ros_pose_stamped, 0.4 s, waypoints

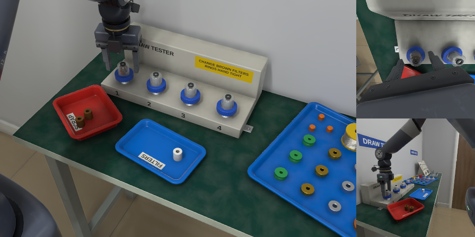R 606 111 82, 1 0 -100, 40 -92 0, 67. Base. Camera -19 -460 722, 60 37 -71, 53 -85 0
pose: {position: {x: 0.6058, y: 0.1106, z: 0.0817}, orientation: {x: 0.979, y: 0.205, z: 0.004, w: 0.001}}
gripper: {position: 0.0672}
base: {forward: 0.0000, left: 0.0000, turn_left: 0.000}

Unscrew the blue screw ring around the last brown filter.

pose: {position: {x: 0.6066, y: 0.1097, z: 0.0587}, orientation: {x: 0.979, y: 0.205, z: 0.006, w: 0.000}}
base: {forward: 0.0001, left: -0.0001, turn_left: 0.000}
